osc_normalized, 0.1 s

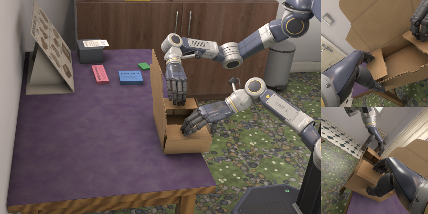R 555 -88 79, 3 38 -93, 7 92 38, 61, tips 15 9 124, 21 84 125, 4 85 126, -12 85 122, -28 87 109. L 541 112 75, 30 -7 -95, -95 -5 -29, 95, tips 15 8 124, 21 -102 125, 5 -102 125, -12 -102 121, -28 -101 104. Base. Camera 968 1250 876, -21 -83 -51, -98 21 7

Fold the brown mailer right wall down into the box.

[0.012, -0.008, -0.054, -0.092, 0.013, 0.000, -0.03, 0.000, 0.006, 0.000, 0.000, -0.006, 0.000, 0.000, 0.000, 0.000, 0.000, -0.006, 0.000, 0.000, 0.000, 0.000, 0.000, 0.000, 0.000, 0.000, 0.000, 0.000, -0.67, 0.000, 0.000, 0.000, 0.000, 0.000, 0.000, 0.000, 0.000, 0.000, 0.000, 0.000, 0.000, 0.000, 0.000, 0.000, 0.000, 0.000, 0.000]
